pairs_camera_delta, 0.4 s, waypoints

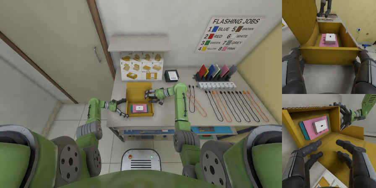R 56 31 787, -75 25 61, -64 -52 -57, 36, tips 19 -26 146, 18 26 147, -18 30 148, -18 -26 146. L -114 116 837, 94 17 30, 3 83 -56, 126, tips 18 75 145, 18 -73 146, -18 -72 147, -18 74 146. Base. Head 0 56. Camera 797, 0 -56 -83

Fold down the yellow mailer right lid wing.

R: position x=+48 y=+18 z=-12 rotation rx=+0.1 ry=-4.0 rz=-6.1 grip=-1 thumb thumb_x=+0 thumb_y=+0 thumb_z=+0 index index_x=+0 index_y=+0 index_z=+0 middle middle_x=+0 middle_y=-3 middle_z=-2 ring ring_x=+0 ring_y=+0 ring_z=+0 | L: position x=+0 y=+1 z=-1 rotation rx=+0.1 ry=+0.2 rz=+0.5 grip=-9 thumb thumb_x=+0 thumb_y=-16 thumb_z=+5 index index_x=+0 index_y=+27 index_z=+6 middle middle_x=+0 middle_y=+29 middle_z=+6 ring ring_x=+0 ring_y=-33 ring_z=+7 | base forward=+0 left=+0 turn_left=+0.0
